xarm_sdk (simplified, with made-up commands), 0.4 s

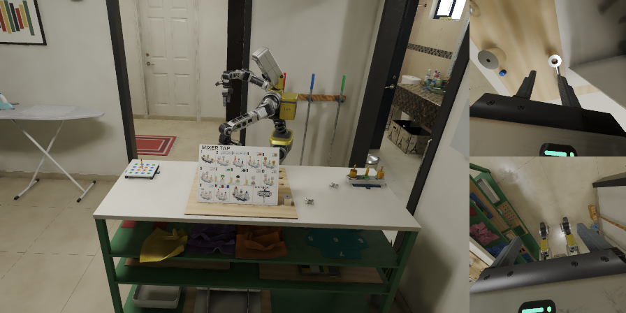R 404 7 262, 0 0 -100, 0 -100 0, 110. L 219 725 122, 5 -2 -100, 27 96 -1, 45. Base. Camera -200 2212 927, 21 -87 -44, -97 -25 3
right.set_servo_cartesian([404.5, 6.9, 262.5, -180.0, 0.0, -0.1])
right.set_gripper_position(850)
left.set_servo_cartesian([219.2, 725.1, 121.7, -179.7, 3.2, 164.6])
left.set_gripper_position(350)
base.move(0.0, 0.0, 0.0)

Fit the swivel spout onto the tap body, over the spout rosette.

right.set_servo_cartesian([404.5, 6.9, 262.4, -180.0, 0.0, -0.1])
left.set_servo_cartesian([210.6, 740.4, 118.4, -180.0, 3.3, 190.8])
base.move(-0.1, 0.0, 0.0)
